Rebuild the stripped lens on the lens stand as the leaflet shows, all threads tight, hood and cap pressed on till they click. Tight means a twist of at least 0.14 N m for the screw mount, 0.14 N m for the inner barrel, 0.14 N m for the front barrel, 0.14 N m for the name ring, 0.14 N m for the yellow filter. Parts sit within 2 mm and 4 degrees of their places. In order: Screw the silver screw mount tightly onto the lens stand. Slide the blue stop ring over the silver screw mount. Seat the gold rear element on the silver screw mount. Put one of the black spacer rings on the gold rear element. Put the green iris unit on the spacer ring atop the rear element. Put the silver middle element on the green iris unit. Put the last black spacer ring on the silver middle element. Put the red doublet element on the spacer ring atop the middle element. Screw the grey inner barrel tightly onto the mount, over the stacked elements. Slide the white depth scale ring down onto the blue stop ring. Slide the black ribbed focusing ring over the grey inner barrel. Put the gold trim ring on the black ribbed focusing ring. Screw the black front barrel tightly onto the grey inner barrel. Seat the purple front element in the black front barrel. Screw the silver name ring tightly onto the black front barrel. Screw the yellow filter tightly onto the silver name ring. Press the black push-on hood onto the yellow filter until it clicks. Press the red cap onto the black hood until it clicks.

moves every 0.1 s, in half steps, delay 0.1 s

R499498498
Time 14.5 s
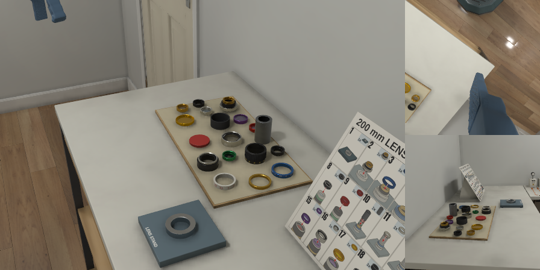C532 R391607571500600500431500573090e339500502

B504498496
B513494486
B526489473
B539483460
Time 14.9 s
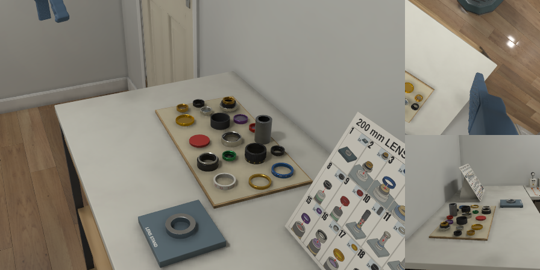C532 R396606570501600500433501574090e341501503

B550477449
B556473441
B559472438
B558472439
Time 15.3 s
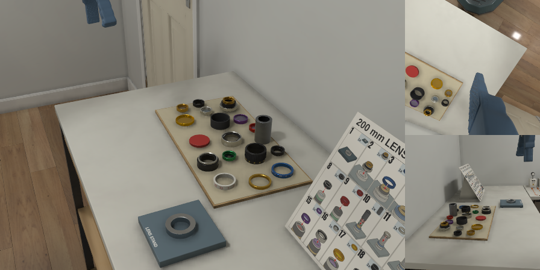C532 R433607562500600500444500583090e366501504

B554475444
B546479452
B535484463
B522489476
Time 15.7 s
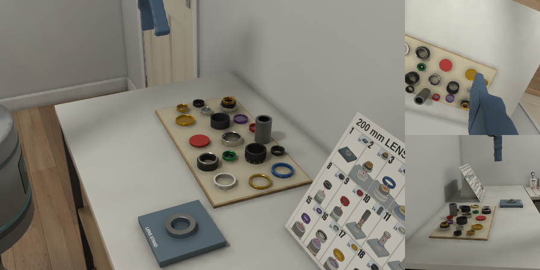C532 R468607549500600500457500590090e394500500

hold
hold
hold
hold
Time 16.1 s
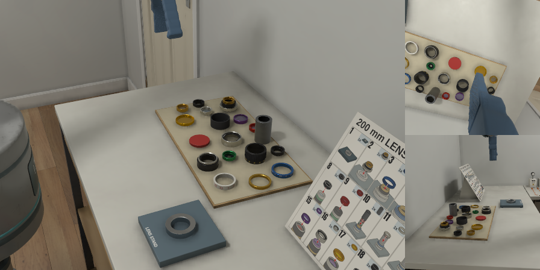C532 R473606545500600500460500592090e401500498

hold
hold
hold
hold
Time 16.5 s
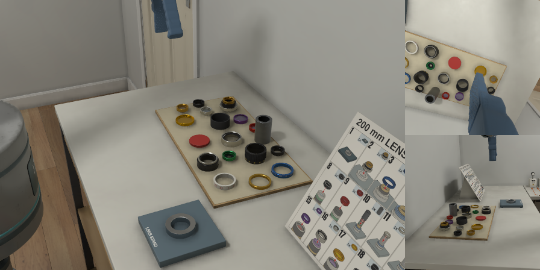C532 R473607545500600500460500592090e401500499

R499502498
R499514498e505520503
R499532498e504536502
R497546497e505548503
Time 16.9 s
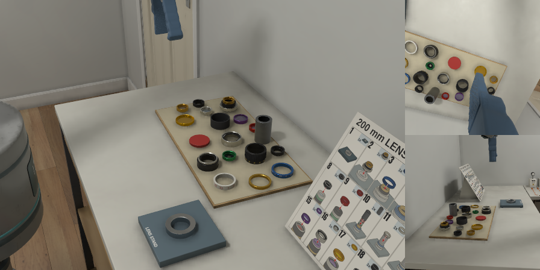C532 R473609545500600500460500592090e402501499

R499550498e507548505
R499550498e507548505
R497546500e505548503
R496540498e503546500
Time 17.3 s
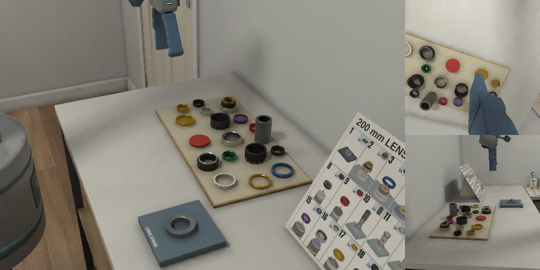C532 R474619545500600500460500592090e402511499

R497540497e504546502
R497540497e504546502
R499542498e504546502
R499540498e504546502
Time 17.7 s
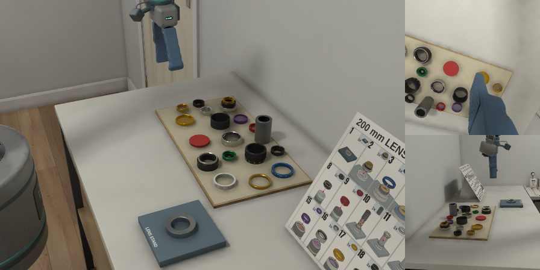C532 R473628545500600500460500592090e402519499

R499538498e504546502
R499530498e500544500
R499516498e500530500
R499502498
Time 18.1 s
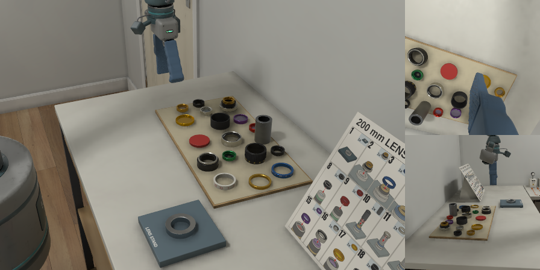C532 R473636545500600500460500592090e402528499

hold
hold
hold
hold
R508504509500486500500
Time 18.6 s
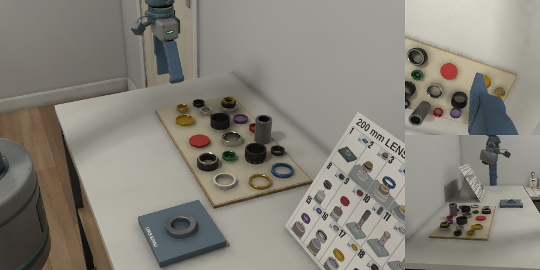C532 R473636545500600500460500592090e401529499

R521510521501468502476
R540518537504448502500
R553522549504434502500
R566530562505420503500
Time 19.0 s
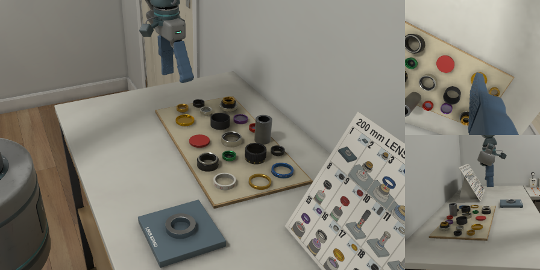C532 R478638550499600501443499582084e406532502

R577538574504410505500
R585548580504406505500
R587550583504404505500
R585552580504404505500
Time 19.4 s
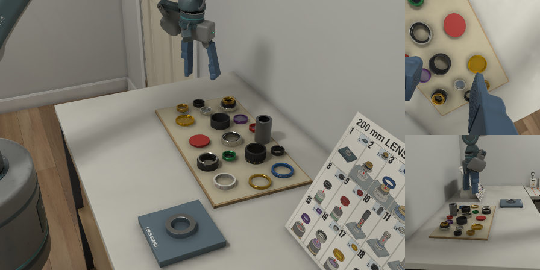C532 R493645564495600501407495535066e422547513

R579554574501406504500
R566554562500414503500
R553550549500424503500
R535540531501440502500
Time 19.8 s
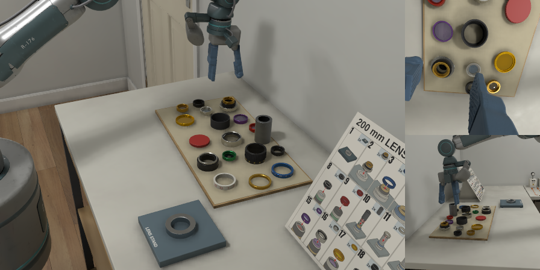C532 R509656580491600497405490472066e438574527

R519534516501456502500
R507518505500476500500
hold
hold
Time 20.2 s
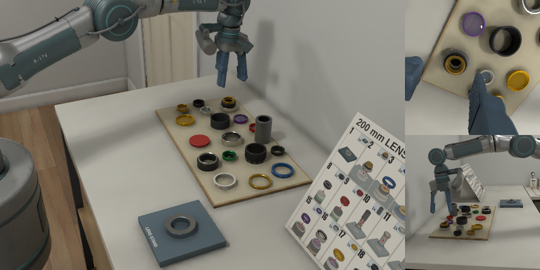C532 R514664584491599494419489442066e443592532

R496498495502500499500
hold
hold
hold
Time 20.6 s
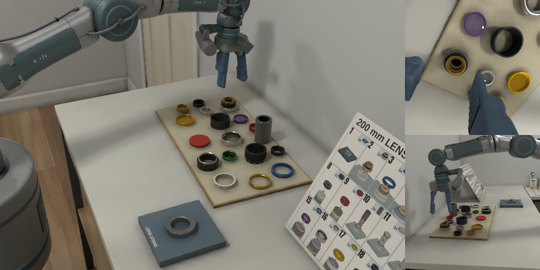C532 R514664585491599494419489442066e443591532

R497496497
R497498497
R497508497
R495520497
R493536495
R493544495
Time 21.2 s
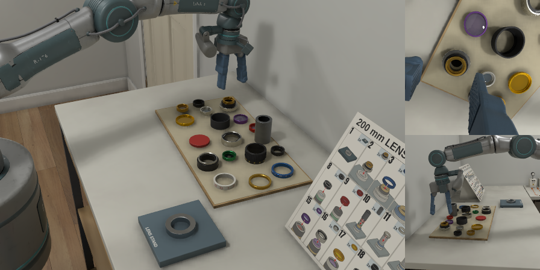C532 R514666585491599494419489442066e443592532

R493542495
R493530495
R496514495
hold
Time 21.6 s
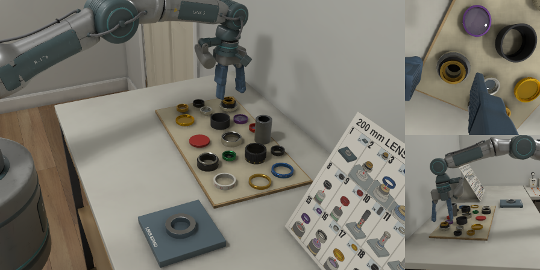C532 R513674584491599494419489442066e443593532

hold
R497496497
hold
R497498497
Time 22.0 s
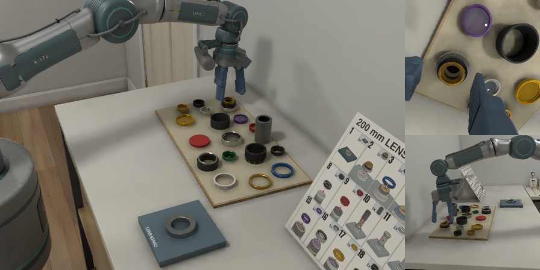C532 R513675584491599494419489442066e443593532

R497504497
R496508495
R496508495
R497506497
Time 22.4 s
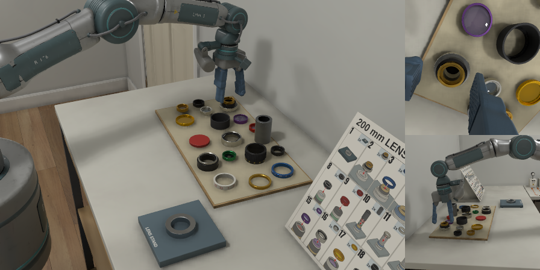C532 R513677584491599494419489442066e443593532

R497508497
R497510497
R497508497
R497508497
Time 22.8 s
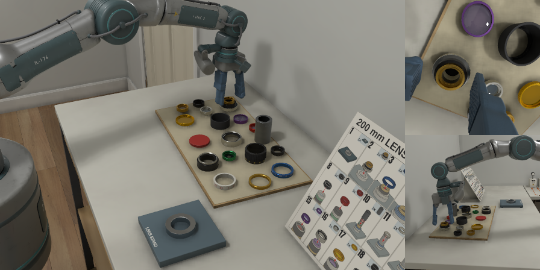C532 R513679584491599494419489442066e444593532

R497508497
R497508497
R497508497
R497508497
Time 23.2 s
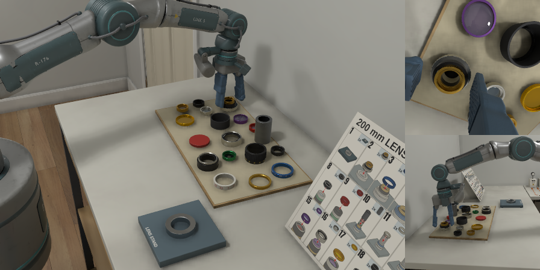C532 R513681584491599494419489442066e444594533

R497508497
R497508497
R497508497
R497506497
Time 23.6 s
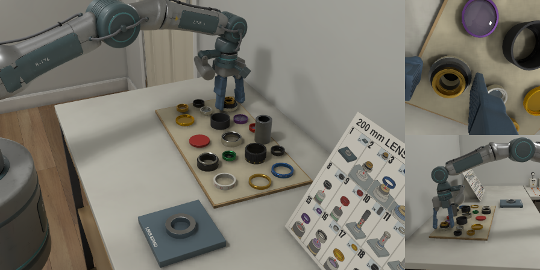C532 R513683584491599494419489442066e444596533

hold
hold
R497496497500500500475
hold
hold
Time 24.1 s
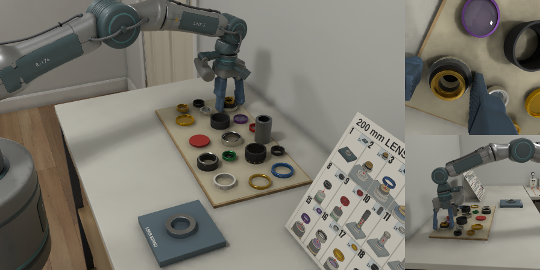C532 R513684584491599494419489442066e444596533

hold
hold
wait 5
R498494494
R496494493
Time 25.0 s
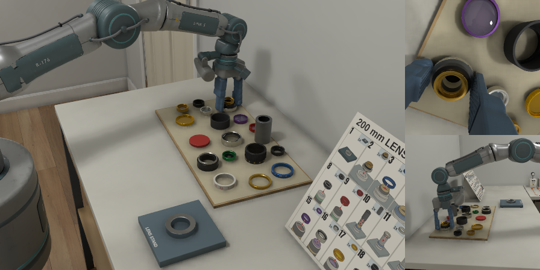C532 R513684584491599494419489442054e444596533

hold
hold
R497492497
R497480497
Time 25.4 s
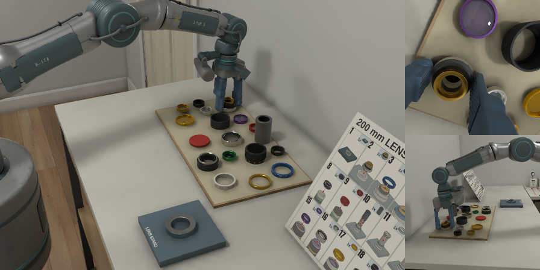C532 R513684584491599494419489442054e444595533

R497462497
R497442490502498499500
R493426477502496499500
R486424444500492500500
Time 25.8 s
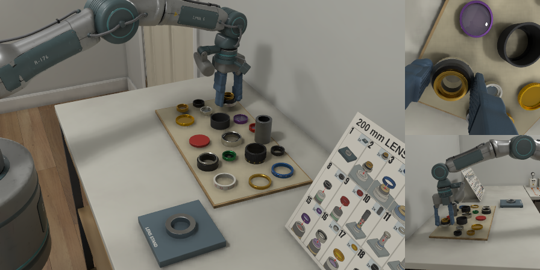C532 R512678583491599494420489441054e443591532

R478434410500490500500
R475448382500488500500
R473458370500486500500
R472472366498486501500
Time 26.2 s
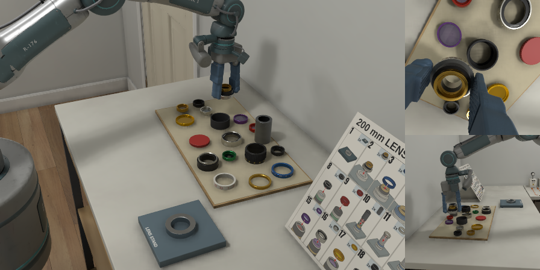C532 R509665568493600494424491436054e438570522

R472480366498486501500
R471484364498486501500
R471488364498484501500
R471492364498484501500
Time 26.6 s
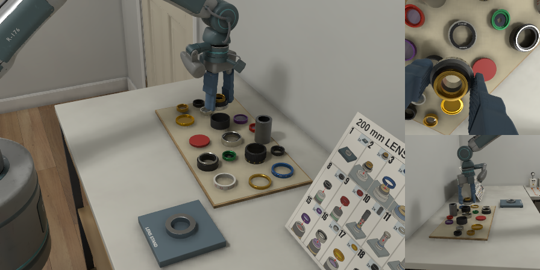C532 R504661541493600493430490429054e433553508

R471494364498486501500
R471496364497486500500
R469500366497486500500
R470502367500484500500
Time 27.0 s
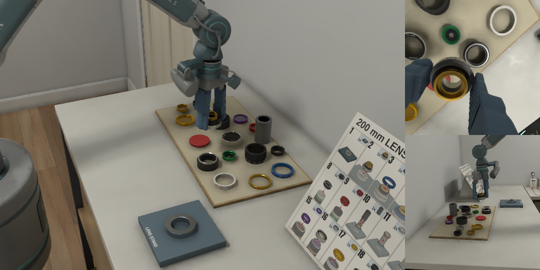C532 R499660514494600493438490422054e427544494

R472504366500486500500
R472506366497486500500
R470508367497486500500
R470510367497484500500
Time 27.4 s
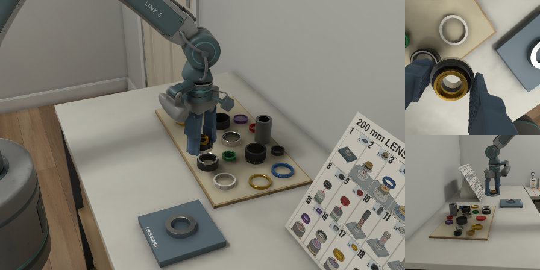C532 R494662487494600492446490416054e423538482

R470512367500486500500
R473516373499486498500
R474518380497486500500
R478520398497486500500
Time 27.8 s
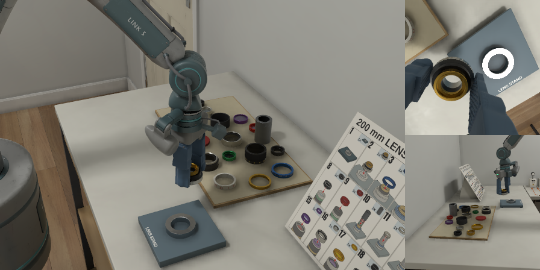C532 R488665460495600492455491411054e421537470

R482520415497488500500
R488520439497490500500
R492520462
R494514484500496500500
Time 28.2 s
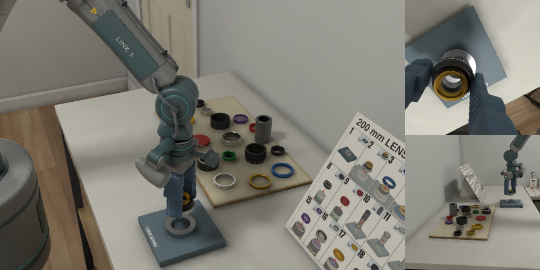C532 R485669442496599491463490408054e421538462

hold
R497496500
hold
hold
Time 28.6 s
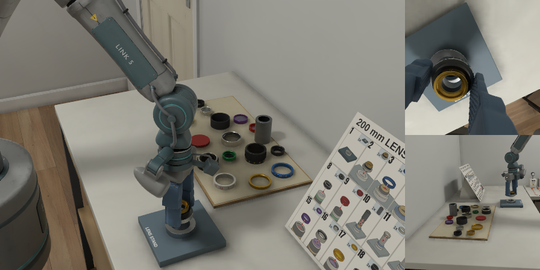C532 R484672440496599491465490407054e423539461

hold
hold
R498498504
R500498506
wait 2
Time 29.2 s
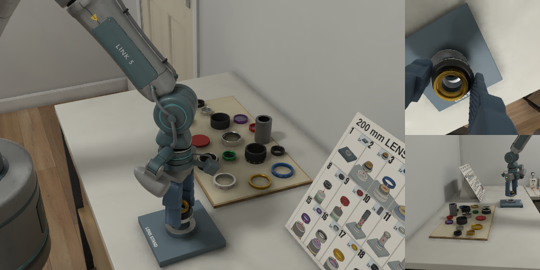C532 R485672440496599491465490407054e423539461

hold
R497502505
R497508508
R496512511
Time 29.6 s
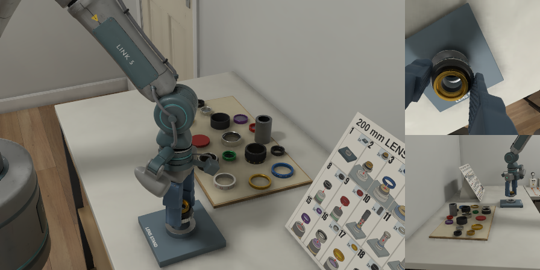C532 R485672441496599491465490407054e423539461

R498512510
hold
hold
hold
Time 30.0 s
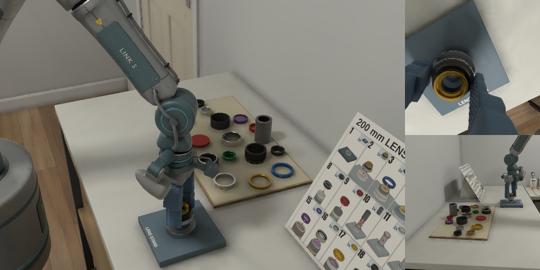C532 R485675442496599491465490407054e424540462

R497498500
R496502501499500498500
R496506501
R496508501
R497508500
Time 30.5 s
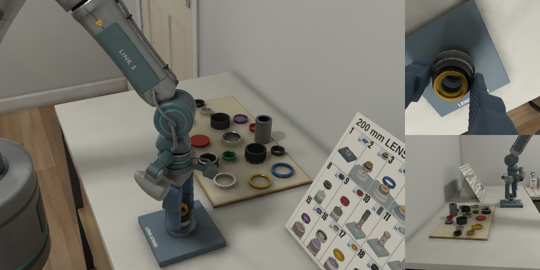C532 R484676442496599490465489407054e425540462

R497508500
R498508501
R498508501
R498508501
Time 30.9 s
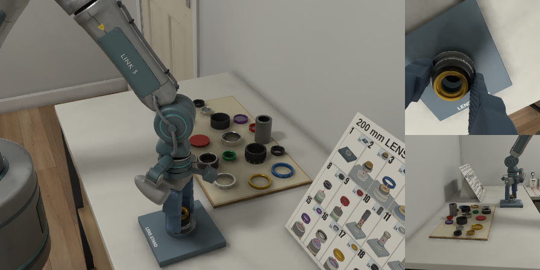C532 R484678442496599490465490407054e426541461

hold
R497496500
hold
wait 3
R493496504500522500500
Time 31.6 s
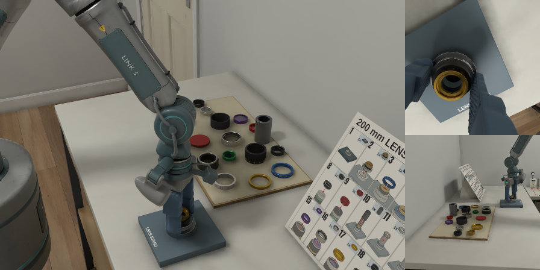C532 R484679443497599490465490407054e427542461

R487496506500550500500
R482496513500582500500
R480496520500604500500
R481496524500616500500
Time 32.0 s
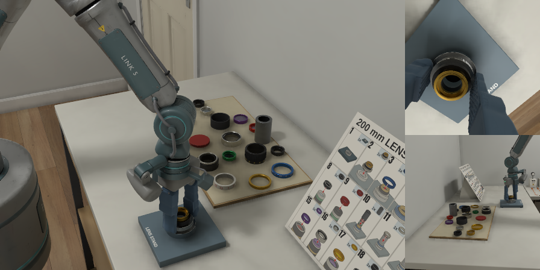C532 R482679444493599492431490428054e427542461

R487496527500618500500
R492496528501616502500
R498496528501618502500
R502496527501618502500
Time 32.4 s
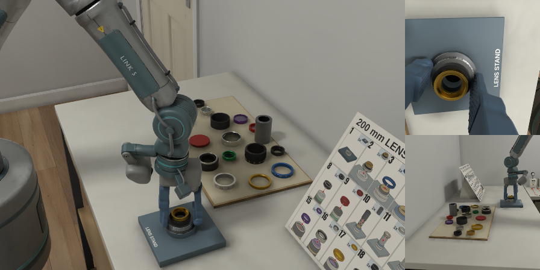C532 R480679449490600500400490501054e427542461

R507496526500618503500
R512496524501618502500
R517496520501618502500
R520496514500618500500
